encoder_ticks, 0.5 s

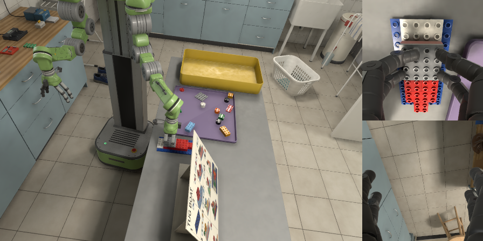R joints -5 -37 96 58 108 161 24, 423 -171 108, 0 0 -100, 0 100 0, 126, tips 18 -74 147, 18 74 147, -18 74 147, -18 -74 147. L joints 37 13 63 25 46 -127 17, 488 496 45, 0 -2 -100, -99 -14 1, 20, tips 19 25 144, 18 -12 142, -18 -34 146, -18 30 146. Torso joints 735. Base. Camera 1301 672 1044, -69 -11 -71, -24 97 8
1989,1623,3141,2714,3282,3879,2317,126,18,-74,147,18,74,147,-18,74,147,-18,-74,147,2466,2193,2764,2334,2573,598,2242,20,19,25,144,18,-12,142,-18,-34,146,-18,30,146,735,0,0,2048

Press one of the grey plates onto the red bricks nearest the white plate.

1989,1626,3146,2707,3280,3881,2316,126,18,-74,147,18,74,147,-18,74,147,-18,-74,147,2513,2238,2745,2270,2676,587,2226,28,19,23,145,18,-22,146,-18,-23,146,-18,25,146,734,0,0,2048
